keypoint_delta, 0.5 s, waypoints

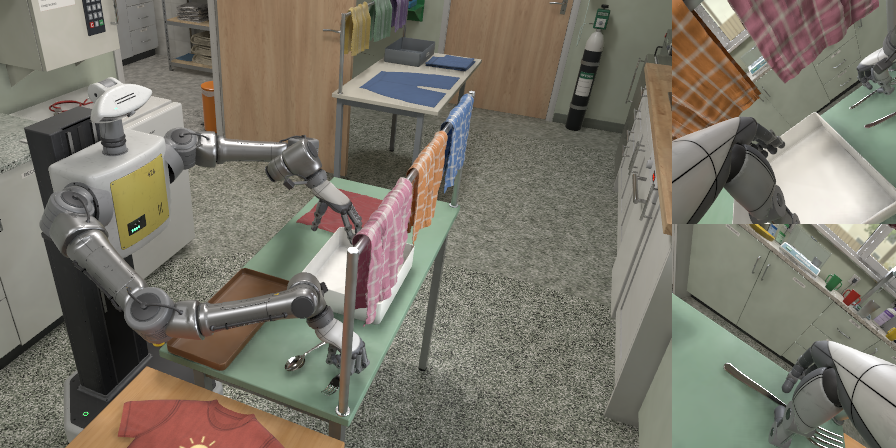R 62 1015 1018, 0 100 0, 90 0 -43, 10, tips 17 32 122, 18 69 123, 6 47 80, -11 43 71. L 25 848 1367, 0 100 0, -92 0 39, 104, tips 9 10 133, 25 -112 135, 7 -113 135, -11 -113 131. Base. Camera 1847, 2 51 86, 100 -4 0

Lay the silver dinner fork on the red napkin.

R500509499t500500500i500500500m500500500r500500501 L500500500 B500500500
